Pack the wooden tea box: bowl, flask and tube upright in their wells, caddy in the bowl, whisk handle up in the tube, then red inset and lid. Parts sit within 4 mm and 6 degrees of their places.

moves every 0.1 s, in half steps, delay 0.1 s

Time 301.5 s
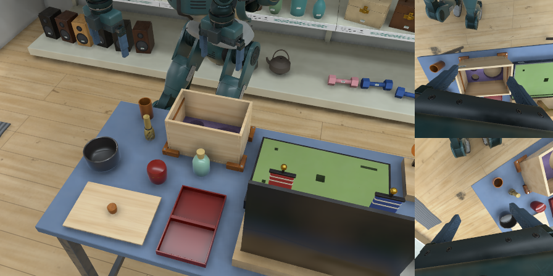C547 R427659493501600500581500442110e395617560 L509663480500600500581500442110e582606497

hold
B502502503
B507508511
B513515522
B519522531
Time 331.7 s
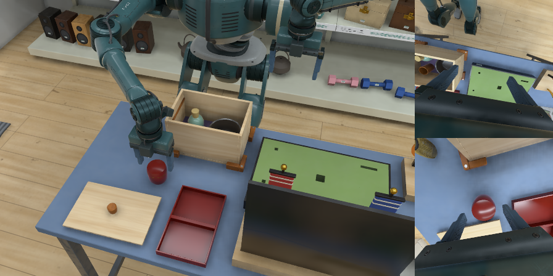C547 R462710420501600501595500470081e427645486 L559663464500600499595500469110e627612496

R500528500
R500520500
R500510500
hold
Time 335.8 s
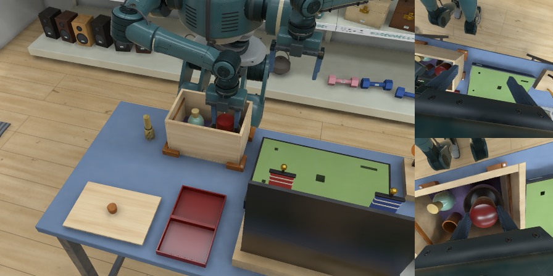C547 R513700453500600500595500470056e445634483 L559663464500600499595500469110e627612496

hold
R498504500
R498512500
R500516500
R500516498
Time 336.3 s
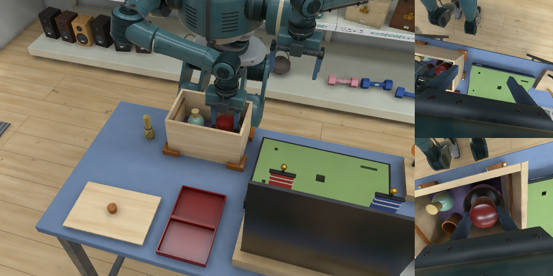C547 R512702453500600500595500470056e444634483 L559663464500600499595500469110e627612496

R500522500
R500530500
R500528500
R500522500
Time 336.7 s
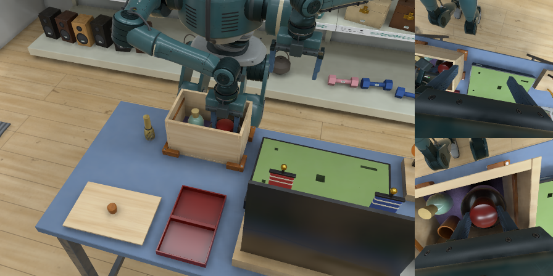C547 R513707453500600501595500470056e445637482 L559663464500600499595500469110e627612496

R500512500
hold
hold
R500502500500500500511
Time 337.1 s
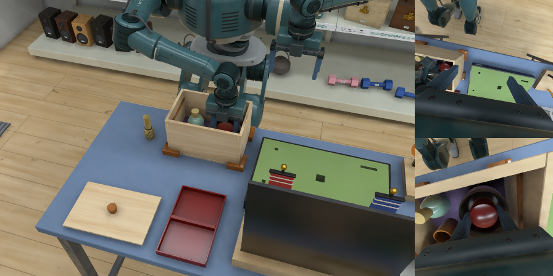C547 R513710453500600500595500470056e445639482 L559663465500600499595500469110e627612496

hold
hold
hold
R500490500
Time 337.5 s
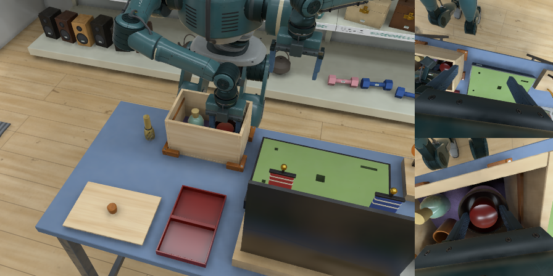C547 R513710453500600500595500470067e445639482 L559663464500600499595500469110e627612496

R500472500
R494450500
R484430501e482458507
R464422504e465452512
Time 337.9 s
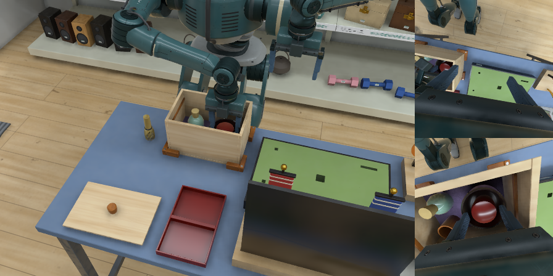C547 R512702453500600500595500470067e443633483 L559663464500600499595500469110e627612496

R441428510e439454520
R421444514
R409462512
R401478515
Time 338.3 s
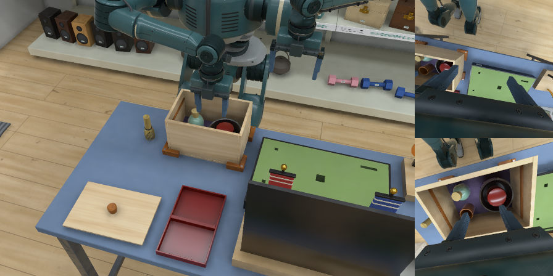C547 R500688455500600500596500470067e432626487 L559663464500600499595500469110e627612496

R399488515
R397492515
R397494515
R397496515
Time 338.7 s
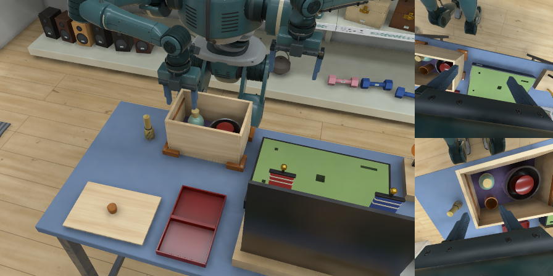C547 R474684459500600500596500470067e408625499 L559663464500600500595500469110e627613496

R399502515e430504559
R413520514e443510552
R439544510500500500500
R464554504
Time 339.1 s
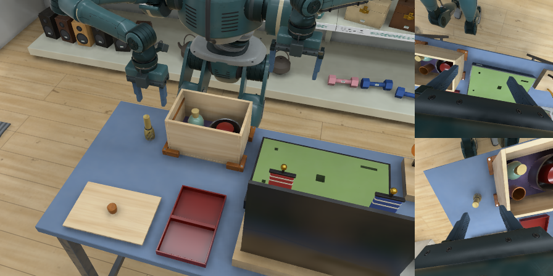C547 R454687462500600500596500470067e395629511 L559663465500600499595500469110e627613496

R484542501
R496526500
hold
hold
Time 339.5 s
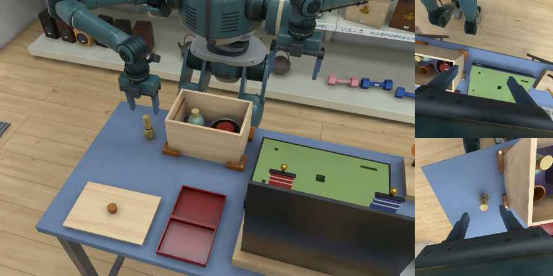C547 R451695462500600500595500470067e394632511 L559663464500600499595500469110e627613496

R502500500
hold
R500508500500500500481
R500522500
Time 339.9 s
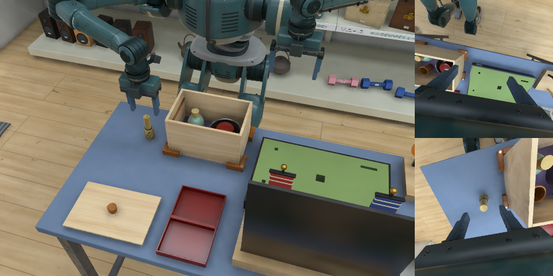C547 R451695462500600500595500470067e394632511 L559663464500600499595500469110e627612496

R500536500
R500542500
R500538500
R500526498
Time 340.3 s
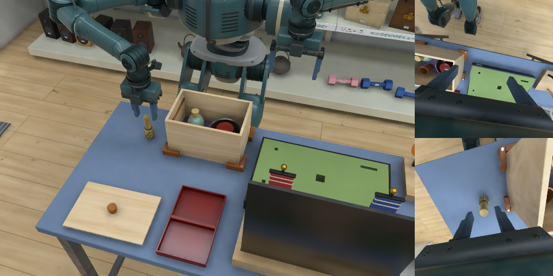C547 R451703462500600500595500470048e394636510 L559663464500600499595500469110e627612496

R500516500
hold
hold
hold
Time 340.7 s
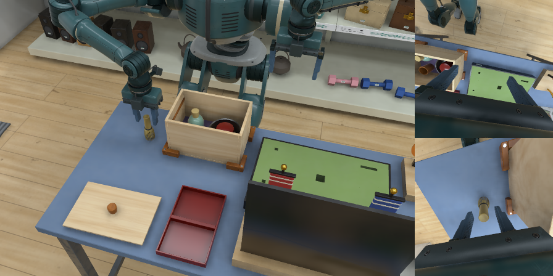C547 R451706462500600500595500470048e394637510 L559663464500600499595500469110e627612496

R500500500500500500460
R500500500500500500460
R500500500500500500460
R500500500500500500462
hold
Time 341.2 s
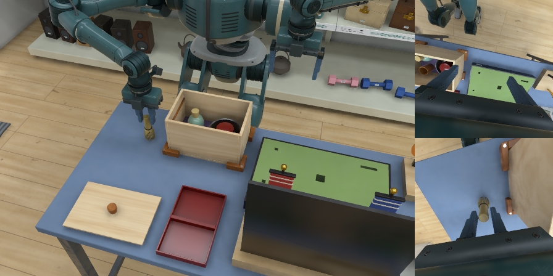C547 R451706462500600500595500470025e394637510 L559663464500600499595500469110e627612496

hold
hold
hold
R500492500
R500476500
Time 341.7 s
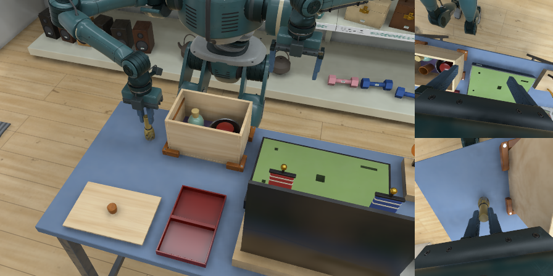C547 R451706462500600500595500470018e394637510 L559663464500600499595500469110e627612496

R502450498e498472506
R504426498e502458506
R510408497
R516402495
